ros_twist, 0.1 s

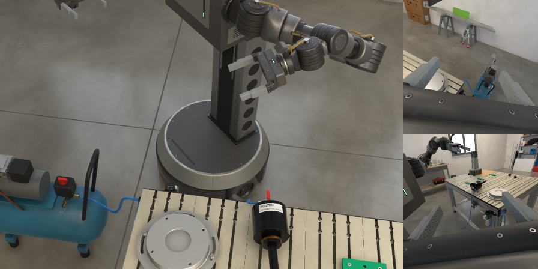R 476 -112 1148, -15 99 -7, 98 16 13, 110. L 342 510 1229, 88 -37 -29, -39 -92 -3, 110. Camera 1070 1289 2277, -39 -50 -77, -80 60 2

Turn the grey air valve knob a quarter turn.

right_twist: {linear: {x: 0.001, y: 0.000, z: -0.011}, angular: {x: 0.00, y: 0.00, z: 0.00}}
right_gripper: {position: 0.110}
left_twist: {linear: {x: 0.003, y: 0.000, z: -0.012}, angular: {x: 0.00, y: 0.00, z: 0.00}}
left_gripper: {position: 0.110}
